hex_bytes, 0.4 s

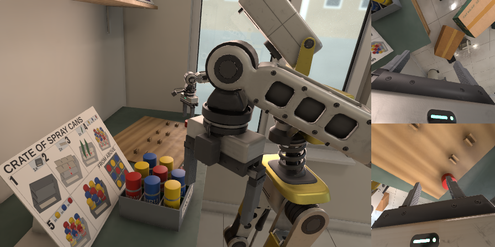R 40 475 1250, 0 100 0, -50 0 87, 63. L 64 258 327, 0 100 0, 68 0 -73, 110. Base. Camera 566, 2 38 92, 100 -6 0

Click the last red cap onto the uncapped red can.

66D9EC8FC8008008006E0800800800800800800000800800800
